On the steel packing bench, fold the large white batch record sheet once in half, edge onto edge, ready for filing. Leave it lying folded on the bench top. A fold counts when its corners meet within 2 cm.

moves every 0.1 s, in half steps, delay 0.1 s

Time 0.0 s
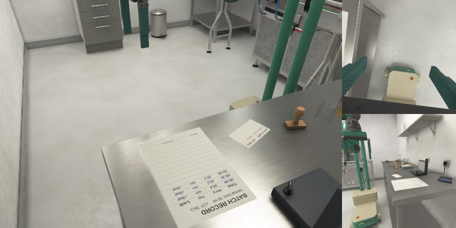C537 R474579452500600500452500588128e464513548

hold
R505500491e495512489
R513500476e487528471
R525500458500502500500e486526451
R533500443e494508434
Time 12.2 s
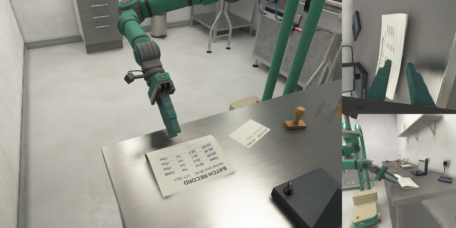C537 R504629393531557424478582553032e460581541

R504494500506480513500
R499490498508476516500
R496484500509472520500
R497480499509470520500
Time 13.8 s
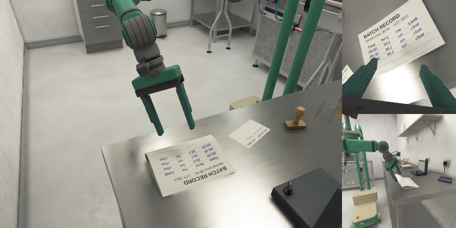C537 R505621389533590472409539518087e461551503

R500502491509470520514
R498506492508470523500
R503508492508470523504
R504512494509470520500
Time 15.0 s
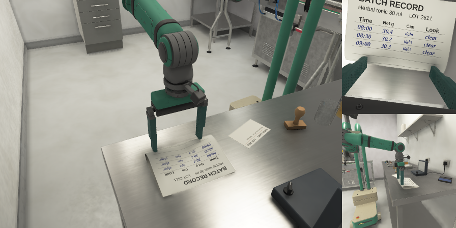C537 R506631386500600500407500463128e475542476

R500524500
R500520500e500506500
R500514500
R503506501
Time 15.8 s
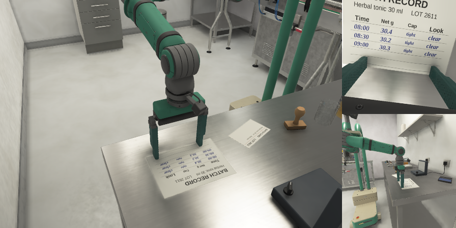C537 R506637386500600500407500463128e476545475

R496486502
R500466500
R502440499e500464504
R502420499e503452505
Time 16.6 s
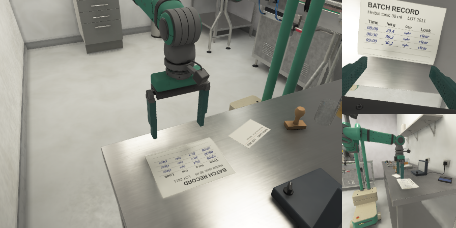C537 R506615386500600500407500463128e476533477

R501474502e502486504
R500494500
R499500498
R501500497
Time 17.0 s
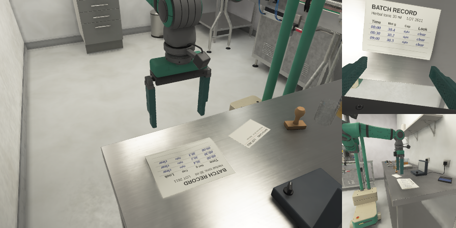C537 R506609386500600500407500463128e476529478

hold
hold
hold
hold
R499500503
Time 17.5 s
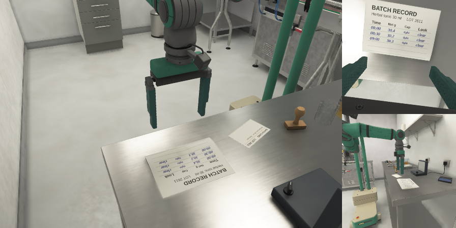C537 R506609386500600500407500463128e476529478

hold
hold
hold
R500500500
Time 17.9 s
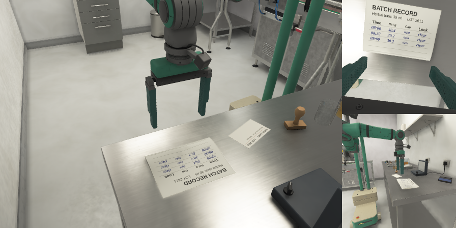C537 R506609386500600500407500463128e476529478

hold
hold
R496500500
hold
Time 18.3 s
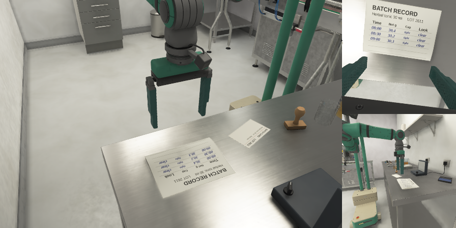C537 R506609386500600500407500463128e476529478

hold
hold
hold
R504498500
R503498501
hold
R500500500
R504500498
hold
hold
hold
hold
R498500501
done
